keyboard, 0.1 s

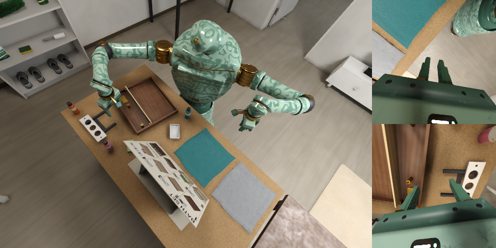R -304 828 503, 1 100 0, -49 1 -87, 74. L 370 786 406, 1 100 0, 28 -1 96, 20. Base. Camera 1745, 9 88 46, 100 -10 0

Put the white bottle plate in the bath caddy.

R> a20 f8 s10 e2
